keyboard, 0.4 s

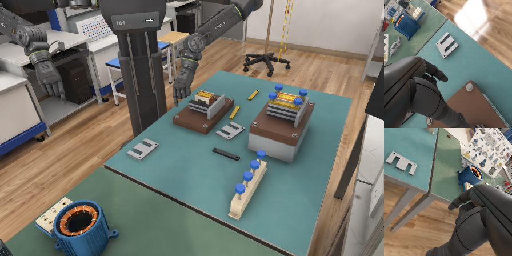R -452 436 808, 0 100 0, 57 0 -82, 47, tips 12 -1 104, 13 79 105, 5 36 62, -9 33 56, -18 33 49. L -51 515 909, 8 100 6, 54 -9 84, 49, tips 13 3 105, 13 -80 106, 5 -37 62, -8 -34 55, -18 -33 50. Base. Camera 617, -2 58 81, 100 3 0

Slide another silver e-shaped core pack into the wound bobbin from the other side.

L> a67 f30 s86 i1 e1 j6 x3 thumb 0 -3 1 index 0 3 0 middle 0 0 1
